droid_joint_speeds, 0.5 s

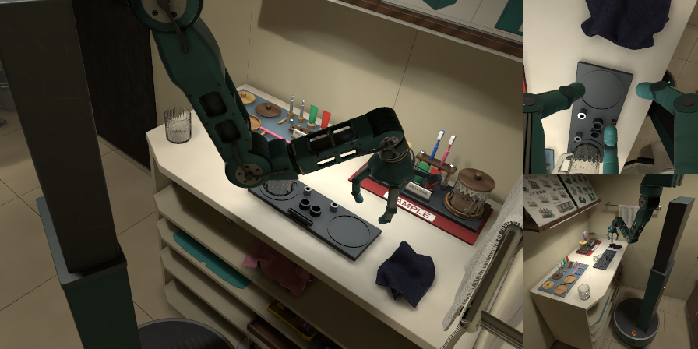R joints 27 18 98 18 -80 154, 497 -172 154, 0 0 -100, -100 -3 0, 70, tips 0 -44 152, 37 22 152, -37 21 153. Torso joints 833. Base. Camera -155 -635 821, 44 64 -63, 86 -51 8

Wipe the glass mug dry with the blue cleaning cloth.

[0.24, 0.39, -0.82, -0.22, 0.51, 0.27, 0.53, 0.000, 0.000, 0.000, 0.000, 0.000, 0.000, 0.000, 0.000, 0.000, 0.000, 0.000, 0.000, 0.000]
